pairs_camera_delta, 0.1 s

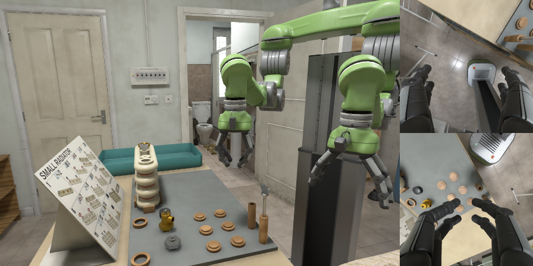R 102 80 681, 2 97 22, 95 4 -30, 20, tips 19 -18 147, 18 18 147, -18 18 147, -18 -18 147. L 344 129 544, 2 98 21, -64 -15 76, 126, tips 18 74 147, 18 -74 147, -18 -74 147, -18 74 147. Base. Camera 458, -2 -98 -21

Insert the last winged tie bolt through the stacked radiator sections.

R: position x=+45 y=+21 z=-37 rotation rx=-1.0 ry=-20.0 rz=-4.5 grip=-1 thumb thumb_x=+0 thumb_y=+0 thumb_z=+0 index index_x=+0 index_y=+0 index_z=+0 middle middle_x=+0 middle_y=+0 middle_z=+0 ring ring_x=+0 ring_y=+0 ring_z=+0 | L: position x=+0 y=+0 z=+0 | base forward=+0 left=+0 turn_left=+0.0
